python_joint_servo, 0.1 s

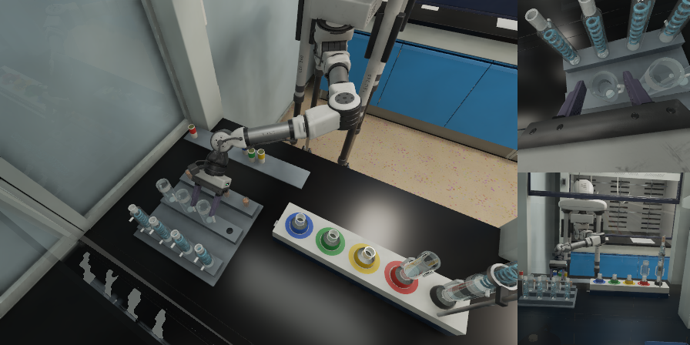R joints -33 95 98 89 128 61 -71, 949 -109 133, 71 1 -71, 1 -100 0, 62. Torso joints 654. Base. Camera 1169 265 862, -47 -32 -82, -51 86 -4
arm.servo_j([-0.569, 1.655, 1.718, 1.555, 2.226, 1.060, -1.237])
arm.gripper.move(0.062)
torso.move(0.654)
base.move(0.000, 0.000, 0.000)

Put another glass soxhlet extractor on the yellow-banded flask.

arm.gripper.move(0.037)
